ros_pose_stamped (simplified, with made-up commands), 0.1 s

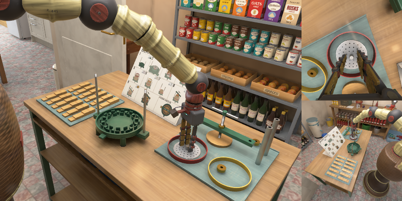R 802 -114 39, 0 0 -100, 0 100 0, 36. Base. Camera 314 -773 678, 37 79 -48, 91 -40 4
pose: {position: {x: 0.8016, y: -0.1142, z: 0.0391}, orientation: {x: 0.000, y: -1.000, z: 0.001, w: 0.000}}
gripper: {position: 0.0356}
base: {forward: 0.0000, left: 0.0000, turn_left: 0.000}

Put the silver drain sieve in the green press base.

pose: {position: {x: 0.8026, y: -0.1146, z: 0.0322}, orientation: {x: 0.000, y: -1.000, z: -0.002, w: -0.002}}
gripper: {position: 0.0000}
